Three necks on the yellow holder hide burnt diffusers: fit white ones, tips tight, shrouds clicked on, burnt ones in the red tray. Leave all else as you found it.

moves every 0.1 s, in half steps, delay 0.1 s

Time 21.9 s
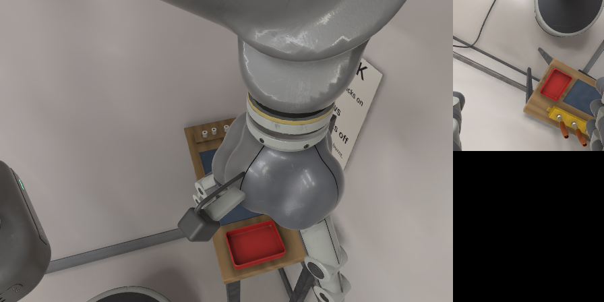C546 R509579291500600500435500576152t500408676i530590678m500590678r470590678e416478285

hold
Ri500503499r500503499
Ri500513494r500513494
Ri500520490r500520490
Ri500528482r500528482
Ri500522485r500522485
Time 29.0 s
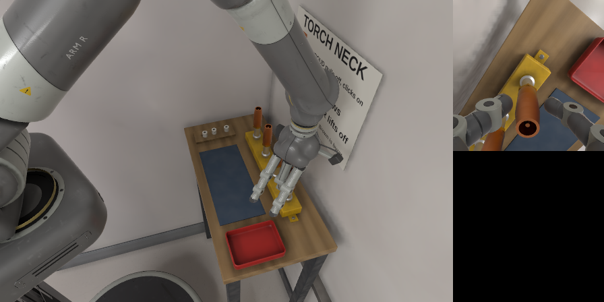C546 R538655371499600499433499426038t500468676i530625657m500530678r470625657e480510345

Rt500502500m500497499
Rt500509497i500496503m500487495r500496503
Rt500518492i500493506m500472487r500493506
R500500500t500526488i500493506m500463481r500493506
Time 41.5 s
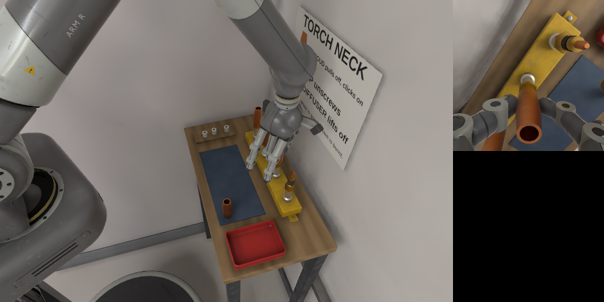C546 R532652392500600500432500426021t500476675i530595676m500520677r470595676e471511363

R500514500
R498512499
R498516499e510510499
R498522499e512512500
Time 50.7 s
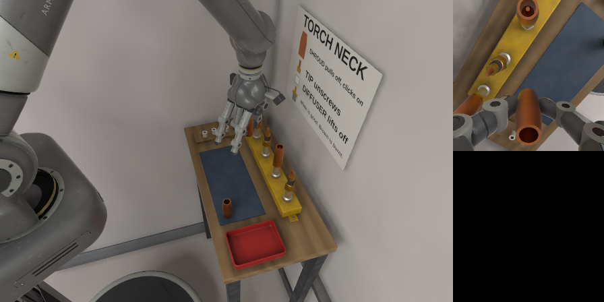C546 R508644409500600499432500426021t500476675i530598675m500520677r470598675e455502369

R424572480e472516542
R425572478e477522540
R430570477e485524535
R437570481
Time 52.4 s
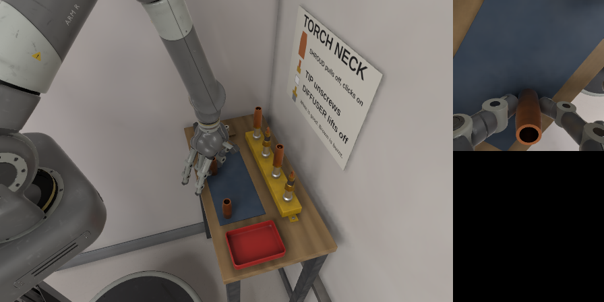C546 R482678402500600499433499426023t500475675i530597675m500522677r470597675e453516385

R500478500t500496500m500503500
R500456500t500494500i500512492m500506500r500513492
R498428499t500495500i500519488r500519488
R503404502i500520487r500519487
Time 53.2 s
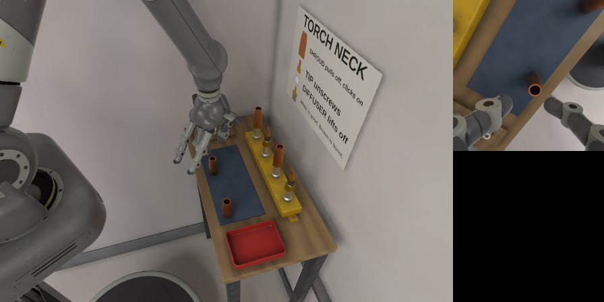C546 R484654404500600500433500426038t500468675i530620661m500529678r470619662e440499375

R568428562
R569428565i500502498
R570428563
R570430563
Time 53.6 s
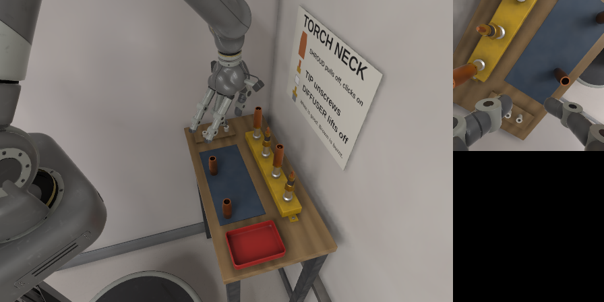C546 R500634418500600499432499426039t500468675i530624658m500530678r470624657e439499376

R571432565
R568444562
R554502547
R537564532e541554530
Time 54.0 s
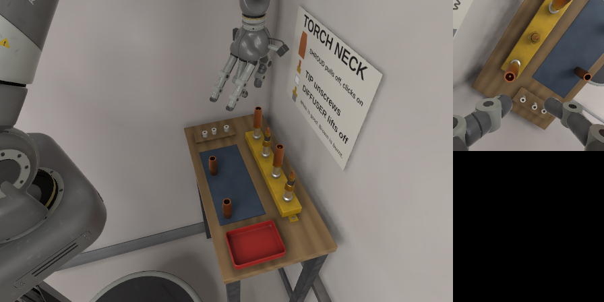C546 R515619432500600499432499426039t500468675i530625657m500530678r470624657e444505380

R518602517e535554527
R507614504
R501612498
R498600499
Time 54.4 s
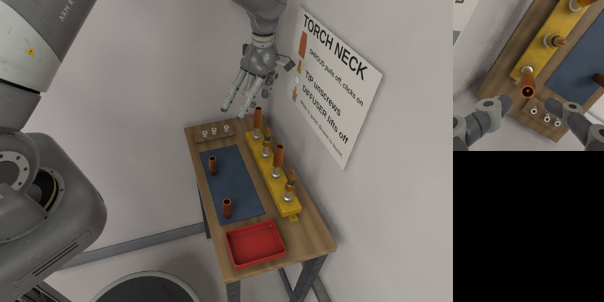C546 R520638436499600498432498426039t500468675i530625657m500530678r470624657e452518386

R500576500
R500550500t500503501m500495500
R501524498t500511501m500488500
R499508497501498498500
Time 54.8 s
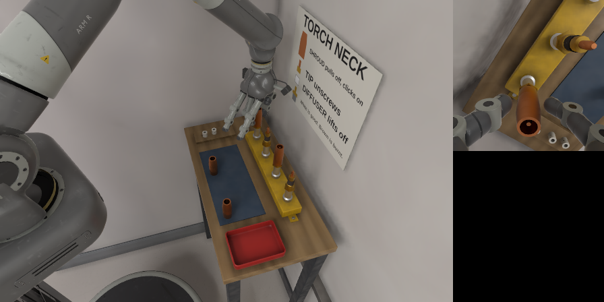C546 R520655436500600499433499426038t500468675i530625657m500529678r470624657e456527390

Rt500507500m500494500
Rt500505498m500493497
Rt500515494i500494505m500477490r500495504
Rt500524489i500493506m500465482r500493506
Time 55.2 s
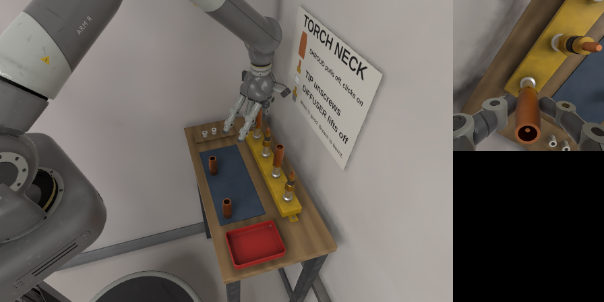C546 R520656436500600499433500426024t500474677i530625657m500522679r470624657e456527390

Rt500527488i500493506m500461480r500492506
Ri500492506m500461479r500492506
R498498499500502500500t500527488i500492506m500460479r500492506
Ri500492506r500492505
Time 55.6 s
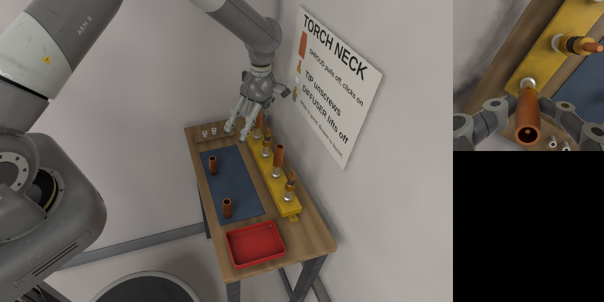C546 R520656436500600499433500426021t500476676i530617663m500520678r470616664e456527390

Ri500492505r500492505
Ri500492505r500492505
Ri500492505r500492505
Ri500492504r500492504
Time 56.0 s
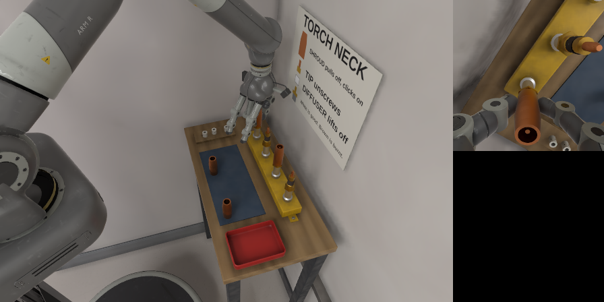C546 R520656436500600499433500426021t500476676i530608670m500520678r470608669e456527390

Ri500494503r500491504
Rr500493504
Ri500496502
R500494500
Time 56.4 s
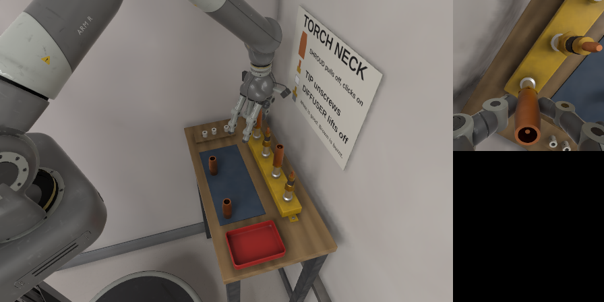C546 R520656436500600499433500426021t500476676i530599674m500520678r470598674e456527390

R500492500
R498488499
R498486499i500498501r500499500
R500486500t500525489m500463481
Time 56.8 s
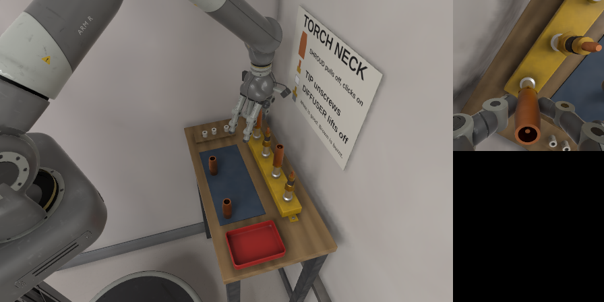C546 R520655436500600499433499426021t500476676i530596676m500520678r470595676e455527390

R500488500t500523490m500466483
R500474500
R500456500
R498452499
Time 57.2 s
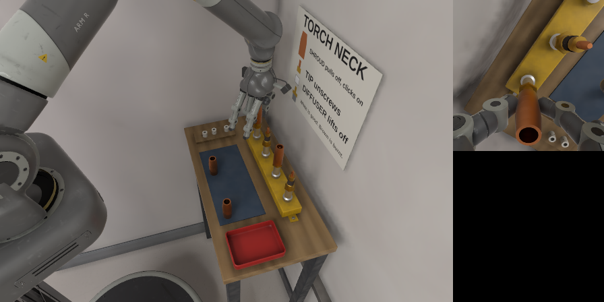C546 R520651436500600499433500426021t500476676i530595677m500520678r470594677e454524389

R498462499t500526489m500462481
R500480500t500527488m500460479
hold
hold
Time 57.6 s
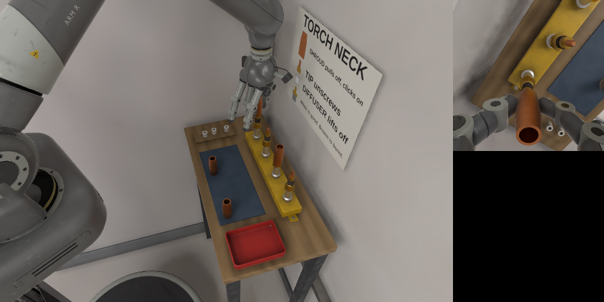C546 R520643436500600499433500426021t500476676i530595677m500520678r470594676e452520388

hold
R500480500
R498458499
R492436498e489464480
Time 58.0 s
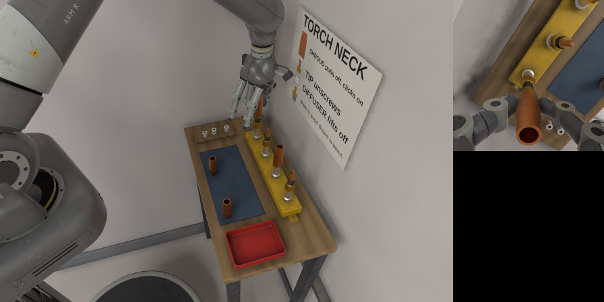C546 R520641436500600499433500426021t500476676i530595677m500520678r470594676e452519387

R481432494
R456480484
R432540478
R420568475
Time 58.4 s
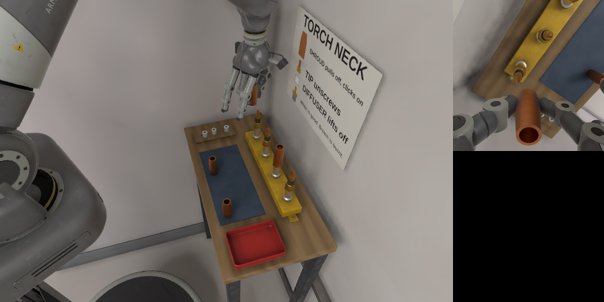C546 R513633433500600500433500426021t500476676i530595677m500520678r470594676e447511383

R420570475
R419570472
R421568473
R421568473e473508519
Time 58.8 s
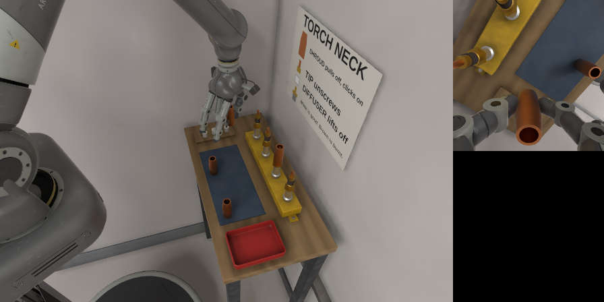C546 R495649428500600499433500426021t500476676i530595677m500520678r470594676e441509385

R423570474e470514524
R435574477e475528532
R448576482e488536533
R472568489e507538525
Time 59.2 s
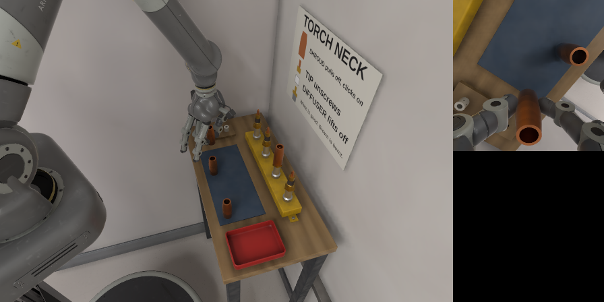C546 R479666423501600499433500426021t500476675i530595677m500520678r470594676e435513391

R491556495e517536519
R500538500e518528513
R502522501e512516507
R500510500e505508503
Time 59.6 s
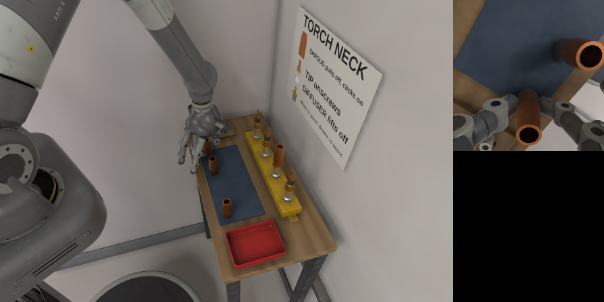C546 R477677422500600499433499426021t500476675i530595677m500520678r470594676e437521395

Re503502499
hold
hold
Rt500520492m500469486
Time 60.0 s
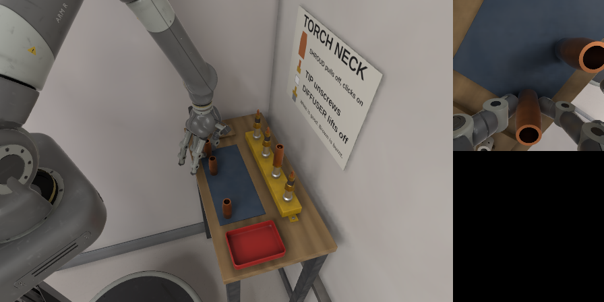C546 R477678422500600499433500426021t500476675i530595677m500520678r470594676e438522396

R500500500500498500500t500507498m500489497
Rt500499500m500501500
R499496497500502500500t500498500m500502500
R499482497t500497500m500503500
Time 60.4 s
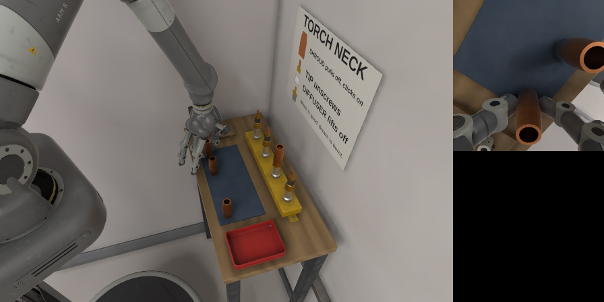C546 R477678422500600499433500426024t500475676i530595677m500522678r470594676e438522396

R500464500t500496500m500503500
R500442500t500492500i500514492m500507500r500515492
R500432500t500495500i500517491r500517491
R500442500i500519489r500517490
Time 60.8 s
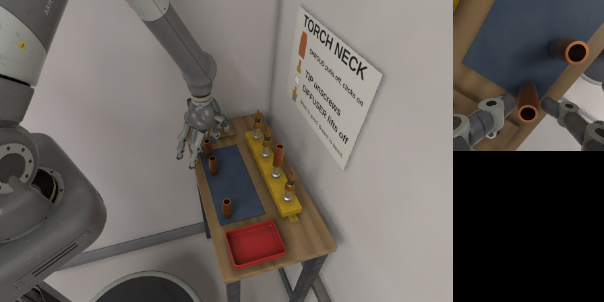C546 R477668422500600500432500426034t500469676i530600674m500527678r470601673e435516393

R501462498i500516489r500516489
R499482502i500512490r500514490
Ri500508493r500511492
R500500500i500506495r500506495
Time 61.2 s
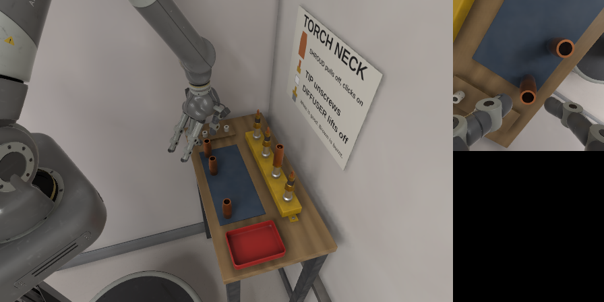C546 R477661422500600499432500426039t500468676i530620661m500530678r470621660e431510390

hold
hold
Rt500491503i500496503m500509502r500497502
Rt500472506i500486511m500527505r500491507
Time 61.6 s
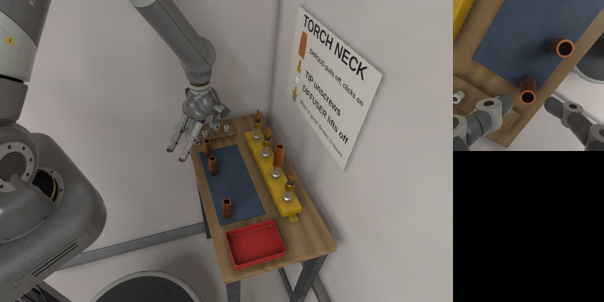C546 R477661422500600499432500426039t500468676i530625657m500530678r470622659e431510390

Rt500452504i500474517m500548503r500481513
Rt500448498i500471517m500549498r500475514
Rt500464495m500532495r500481509
Rt500480495m500518495r500491503
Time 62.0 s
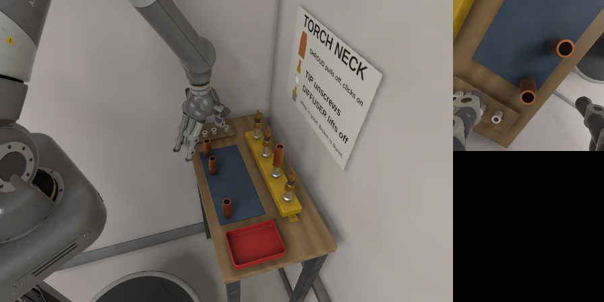C546 R477661422500600499432500426133t500422681i530598675m500578682r470595678e431510390

Rt500489496
hold
Rt500501498i500495500m500497499r500496499
R500494500t500511499i500487500m500489500r500488500
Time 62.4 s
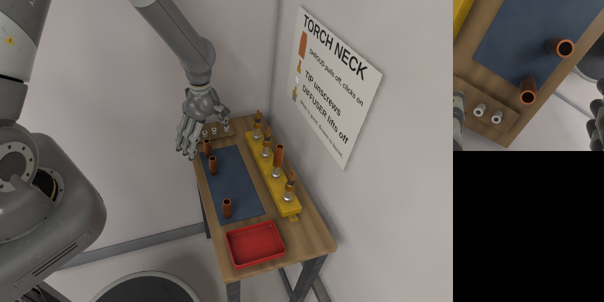C546 R477661422500600499432500426152t500408676i530591678m500590678r470591678e431510390

R502486501i500488500m500488500
R503478499t500510500i500489500m500489500r500489500
R504474500t500508500i500489500m500489500r500489500
R510470503500502500500t500507500i500488500m500489500r500489500
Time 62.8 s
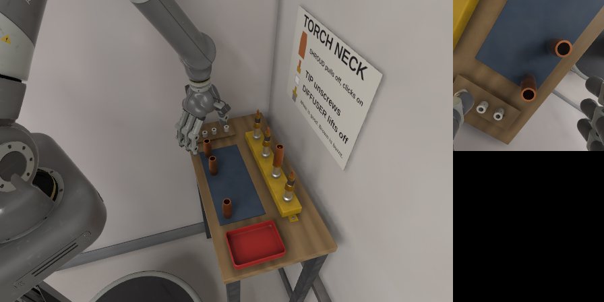C546 R477658422500600499432500426135t500419676i530578678m500577678r470578679e430508389

R518468505500504500500t500506500i500489500m500489500r500489500
R528468511500504500500t500506500i500489500m500489500r500489500
R539472513500506500500t500507500i500488500m500489500r500489500
R545478514500508500500t500508499i500488500m500489500r500489500
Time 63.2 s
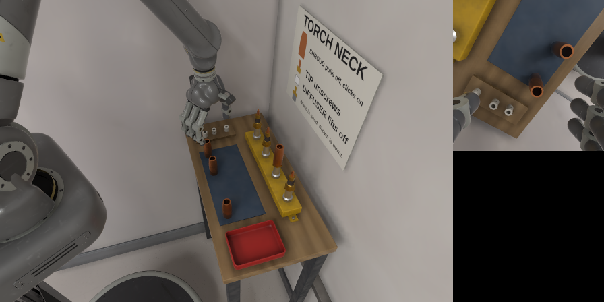C546 R482650424501600500430500428112t500427677i530563678m500562678r470563678e429506387

R547480515500508500500t500509499i500488500m500489500r500489500
R547480515500508500500t500510499i500488500m500489500r500489500
R547482515500508500500t500510500i500488500m500488500r500489500
R547482515500508500500t500510500i500488500m500488500r500488500
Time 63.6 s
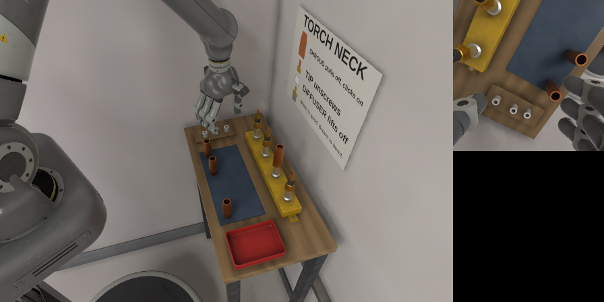C546 R492646427500600499426500433089t500437676i530549678m500549678r470550678e432508387

R547482515500506500500t500511500i500488500m500488500r500488500
R547482515500506500500t500511500i500488500m500488500r500488500
R547482515500508500500t500511500i500488500m500487500r500487500
R548482516500508500500t500512500i500488500m500487500r500487500
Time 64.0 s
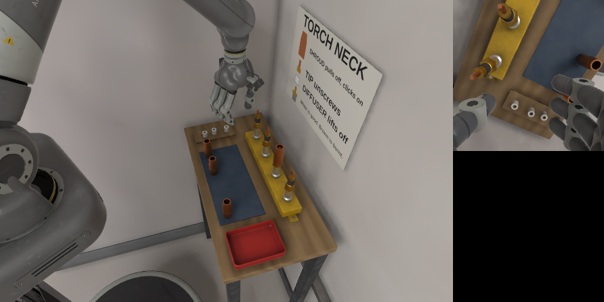C546 R503642430500600499422499437064t500449676i530535678m500536678r470537679e437511389

R549486514501508498500t500512500i500494500m500489500r500488500
R548492516503508499500t500512500i500494500m500494500r500494500
R547502515502508501500t500512500i500496500m500496500r500495500e534526505
R540518514500508500500t500512500e533532507
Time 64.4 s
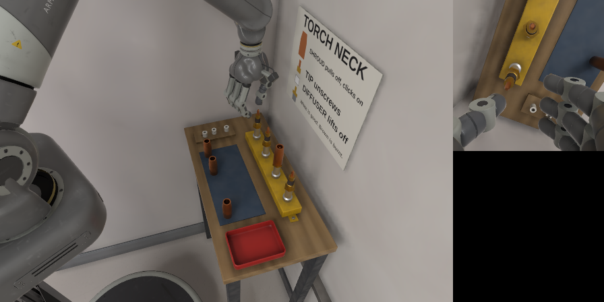C546 R513639434500600499419500442039t500461676i530526678m500524678r470525679e442516390

R532532509t500512500
R518536505501502498500t500506498i500496499m500496499r500496499
R510534503t500503500i500499500m500500499r500500499
R503530502t500505498i500497499m500498499r500498499
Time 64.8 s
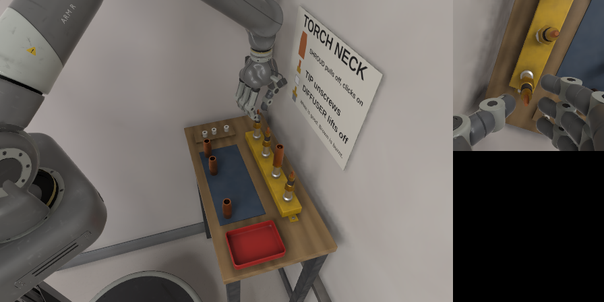C546 R519646436500600499417499445026t500472676i530522678m500521678r470521678e448523392

R502524501t500512496i500495498m500495498r500495498
R500516500t500501500i500500499m500501500r500501500
R500510500500502500500t500505499i500498499m500498499r500498499
Rt500496502i500504501m500504501r500504501
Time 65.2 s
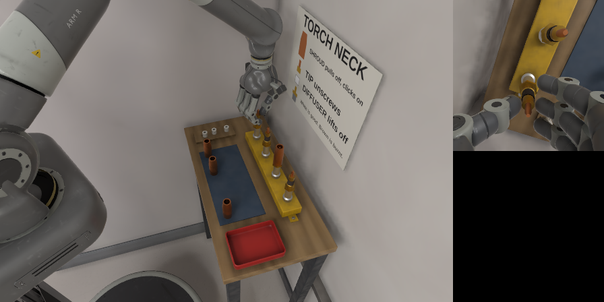C546 R520651436500600499417500445018t500478674i530519677m500519677r470519677e449527394

R501502498m500503501
Rt500497502
hold
Rt500502501i500497501m500497501r500497501
R500500500500498500500t500505500m500496500r500496500
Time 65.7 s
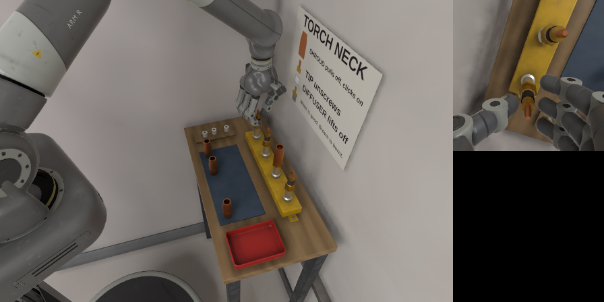C546 R520651436500600499416500445023t500476675i530522677m500522678r470522678e449527394

Ri500496500m500495500r500495500
R500498500500498500500t500505500i500495500m500494500r500494500
Rt500505500i500495500m500495500r500495500
Rt500505500i500495500m500495500r500495500
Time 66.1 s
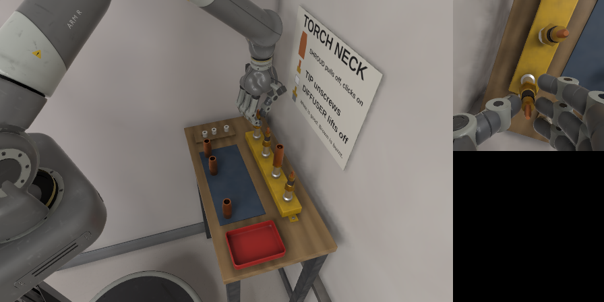C546 R520651436500600499417500444015t500480676i530518678m500518678r470518678e449527394

Rt500499500i500495500m500499500r500495500
R500500500500502500500i500495500r500495500
Rt500499499i500495500r500495500
Ri500495500r500495500
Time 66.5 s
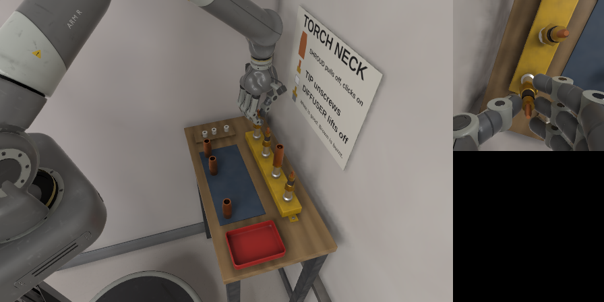C546 R520651436500600499417500444013t500481677i530513678m500516679r470512678e449527394

R500500500500496500500t500506498i500498499m500496498r500498499
R500500500500468500500t500515494i500495497m500491496r500494497
R500500500500436500500t500524490i500491495m500486495r500491495
R500500500502424501500t500525488i500490495m500485494r500490495
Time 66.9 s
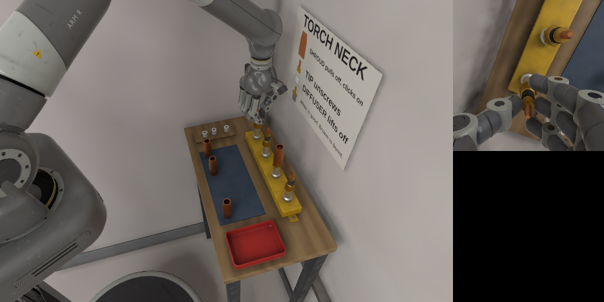C546 R520651436500600499423500436011t500482675i530508677m500516678r470507677e450527393

R499500497502422501500t500523489m500483494
R498500496500422500500m500481493
R498500496500420500500t500521490
R498500495499406502500i500499500
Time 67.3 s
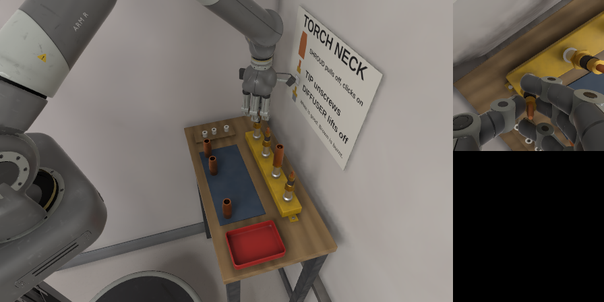C546 R520651437500600500472500404009t500485675i530499673m500517679r470498673e455524389

R498498495499392502500m500480492
R498500495500384500500e536488465
R501500494502384501500
R501498494501386503500
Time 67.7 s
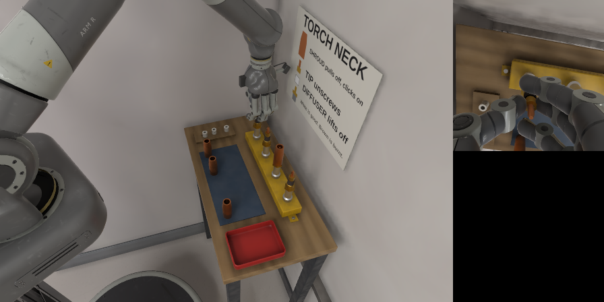C546 R519651437500600499549499413009t500486675i530498673m500518679r470497672e461523384

R503500495499388502500
R503500495500388500500
R505498496502388501500
R504500498501390503500
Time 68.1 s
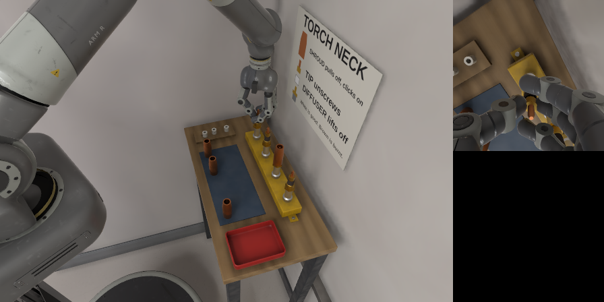C546 R519651436501600499598499481009t500486675i530498673m500518679r470497672e467522378

R505500498499390502500
R505498498500390500500i500499500m500478492r500499500
R504498500502392501500
R504500500501394503500
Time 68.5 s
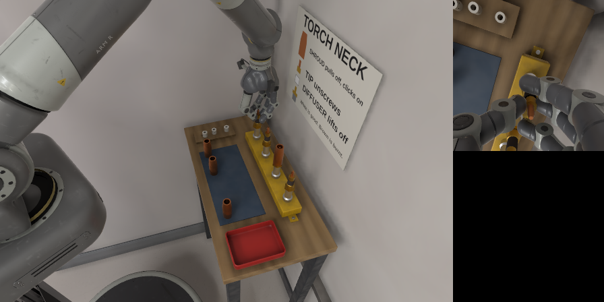C546 R519651436501600499580500561009t500486675i530498673m500518679r470497672e473522372

R503500502499394502500
R502500504500394500500
R502500504500394500500
R501500503499394502500e526516478
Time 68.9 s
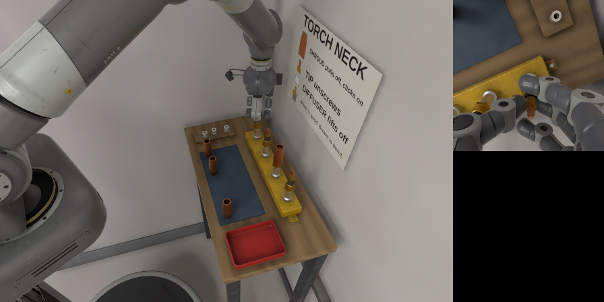C546 R520651435500600500510500599009t500486675i530497673m500518679r470496672e478524367

R500500504499396502500
R498500503499398502500e524518477
R498500503500398500500
R496500502500398500500
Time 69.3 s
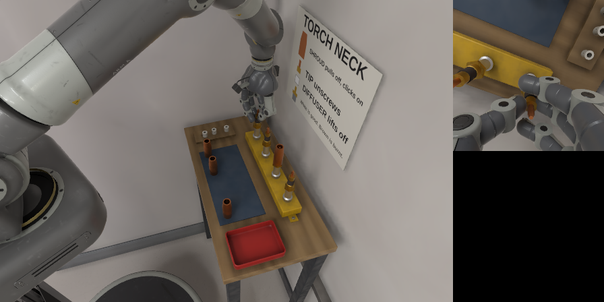C546 R520651435500600500436500577009t500486675i530497673m500518679r470496672e483527362

R495500502500398500500m500477491
R495500502500398500500
R495500502498410499500
R493500501497450501500
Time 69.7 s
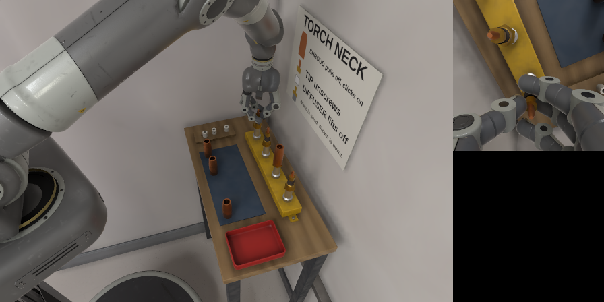C546 R521651436500600500400500510009t500486675i530497673m500518679r470496672e487530358

R494500499
hold
R494500499500500500500
hold
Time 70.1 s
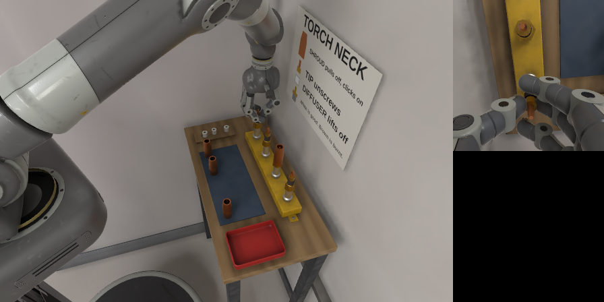C546 R521651436500600499401500487009t500486675i530497673m500518679r470496672e487531358

R498498499
hold
R498500499
hold
R500500500500500500500
hold
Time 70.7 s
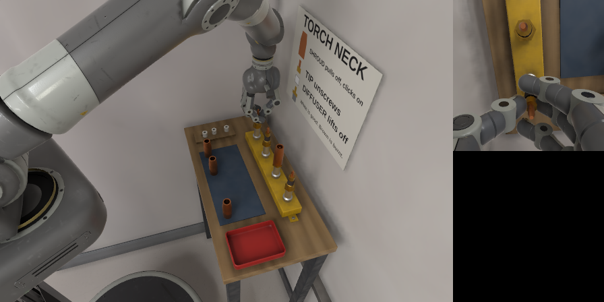C546 R521651436500600499401499487009t500486675i530497673m500518679r470496672e488531358

Rt500519491m500476490r500499500
hold
R498498499t500516493m500480492
R497500498t500507497m500491497
R494500499t500500499m500501500r500501500
R494500499499534497500t500499499i500502500m500502500r500503500e477478521
